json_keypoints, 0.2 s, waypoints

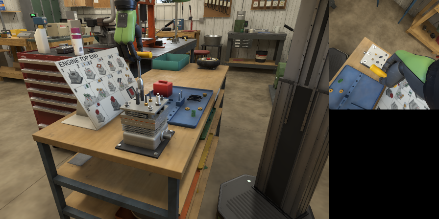R 637 -168 1123, -45 -39 -80, 60 53 -59, 14, tips 15 32 124, 21 61 125, 4 61 125, -13 61 121. Base. Camera 867 502 1240, -40 -82 -42, -90 44 -1
{"arm": {"points": [690.3, -120.9, 1219.4, 626.3, -176.9, 1133.0, 646.8, -158.7, 1112.7], "thumb": [15.1, 32.2, 123.7], "index": [20.9, 61.4, 124.5], "middle": [4.0, 61.2, 125.4], "ring": [-12.7, 60.6, 121.5]}, "base": [0.0, 0.0, 0.000]}

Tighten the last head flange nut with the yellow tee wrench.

{"arm": {"points": [660.7, -104.2, 1228.8, 632.9, -177.6, 1137.5, 638.3, -162.2, 1125.7], "thumb": [15.2, 55.0, 115.8], "index": [20.7, 49.5, 120.6], "middle": [4.0, 52.1, 121.5], "ring": [-12.4, 58.2, 120.7]}, "base": [-0.2, 0.0, 0.000]}
